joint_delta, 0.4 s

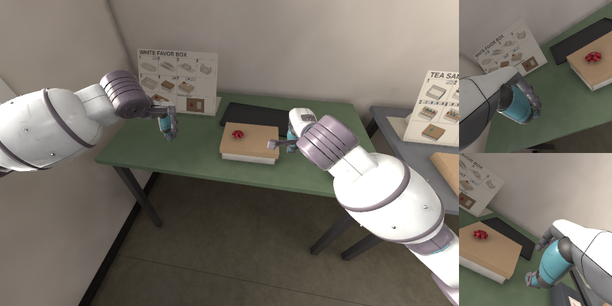R joints 55 41 -33 134 5 -92 54, 677 -201 966, 37 -7 -93, 91 -16 38, 38, tips 21 20 153, 21 103 155, 8 55 93. L joints 88 55 -63 117 46 -77 55, 726 209 936, 0 0 -100, -100 6 0, 0, tips 21 -50 153, 30 -65 154, 6 -63 153. Torso joints 431. Base. Head 0 47. Camera 218 0 1384, 68 0 -73, 0 -100 0

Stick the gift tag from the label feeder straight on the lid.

R318650591575402656603479t500513500i501482500m500500500 L500500500500500499500501t501498500i500503499m500500500 B500500500
